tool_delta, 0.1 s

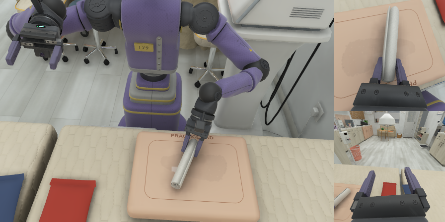R -253 334 407, 5 7 -100, -99 -14 -6, 68. L 98 649 401, -27 75 -60, -91 0 40, 28. Camera 1337, 3 76 65, 100 -4 0

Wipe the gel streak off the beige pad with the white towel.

R500500500500500500500 L492483499501499500490
